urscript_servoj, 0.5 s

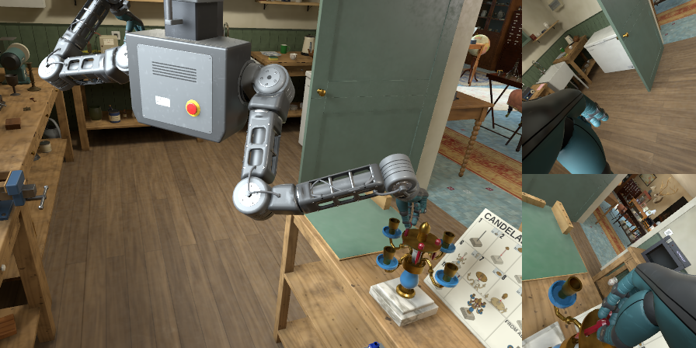R joints -42 6 95 114 76 -82 -59, 18 -685 287, 5 -24 -97, 97 -21 10, 7, tips 15 36 125, 24 59 126, 6 57 125, -10 42 58. L joints -35 69 84 124 90 -102 13, 325 501 572, 0 0 -100, -100 0 0, 96, tips 15 12 123, 21 -106 124, 4 -106 125, -13 -107 122. Torso joints 565. Base. Camera -964 -666 861, 81 36 -46, 43 -90 6
servoj([-0.7277, 0.1010, 1.6498, 1.9902, 1.3336, -1.4229, -1.0308]) # right
rq_move(237) # right
set_thumb([0.015, 0.036, 0.125]) # right
set_index([0.024, 0.059, 0.126]) # right
set_middle([0.006, 0.057, 0.125]) # right
set_ring([-0.010, 0.042, 0.058]) # right
servoj([-0.6188, 1.1964, 1.4593, 2.1601, 1.5748, -1.7774, 0.2204]) # left
rq_move(0) # left
set_thumb([0.015, 0.012, 0.123]) # left
set_index([0.021, -0.106, 0.124]) # left
set_middle([0.004, -0.106, 0.125]) # left
set_ring([-0.013, -0.107, 0.122]) # left
set_torso([0.565])
set_base([0.000, 0.000, 0.0000])

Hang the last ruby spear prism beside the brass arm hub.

servoj([-0.7029, 0.0745, 1.6162, 1.9589, 1.3145, -1.3850, -1.0843]) # right
rq_move(255) # right
set_thumb([0.016, 0.041, 0.123]) # right
set_index([0.023, 0.056, 0.125]) # right
set_middle([0.006, 0.055, 0.124]) # right
set_base([0.000, 0.000, 0.0001])
